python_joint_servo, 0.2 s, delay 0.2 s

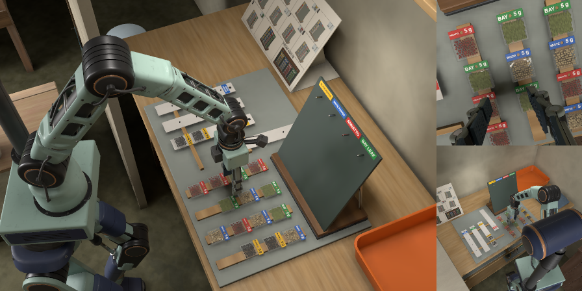R joints 7 30 17 113 -13 38 0, 473 57 91, 0 1 -100, 31 -95 0, 57. Torso joints 383. Base. Camera 416 -723 1303, 2 60 -80, 100 -7 -3
arm.servo_j([0.123, 0.520, 0.299, 1.979, -0.229, 0.669, 0.008])
arm.gripper.move(0.057)
torso.move(0.383)
base.move(0.000, 0.000, 0.000)

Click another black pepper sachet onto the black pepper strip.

arm.servo_j([0.330, 0.597, 0.300, 1.878, -0.259, 0.699, -0.190])
